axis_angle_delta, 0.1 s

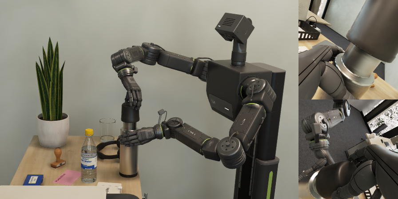R 549 -9 313, 12 4 -99, -28 96 1, 66, tips 13 0 105, 17 77 106, 3 80 105, -11 76 102, -23 76 91. L 562 -10 181, 55 -76 -34, -82 -56 -6, 81, tips 13 22 97, 17 -100 98, 3 -101 99, -11 -101 96, -23 -97 79. Camera 1202 1674 851, -38 -88 -27, -92 39 4

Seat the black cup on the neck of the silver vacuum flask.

right position: 0.0 0.0 -0.7; gripper: 5.1; thumb: 0.1 4.6 -0.8; index: -0.1 -2.9 -0.3; middle: 0.1 -1.5 -0.1; ring: 0.0 -0.7 0.0; little: 0.0 0.1 0.0
left position: 0.0 0.0 0.0; thumb: 0.0 0.0 -0.1; index: 0.0 0.0 0.0; middle: 0.0 0.0 0.0; ring: 0.0 0.0 0.0; little: -0.1 -0.1 -0.1
